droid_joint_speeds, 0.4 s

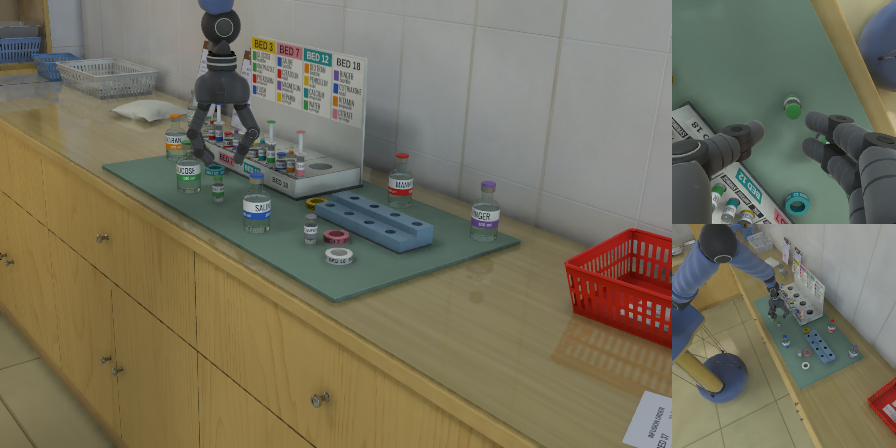R joints 4 128 -43 128 -39 10 15, 372 -678 109, 1 0 -100, -21 98 0, 39, tips 0 -31 177, 15 30 178, -15 30 178. Torso joints 661. Base. Camera -1157 -1157 544, 93 14 -34, 17 -99 4

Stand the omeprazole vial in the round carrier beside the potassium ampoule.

[0.02, -0.03, -0.09, 0.05, 0.05, -0.10, 0.04, 0.74, 0.000, 0.000, 0.000, 0.000, 0.000, 0.000, 0.000, 0.000, 0.000, 0.002, 0.000, 0.000, 0.000]
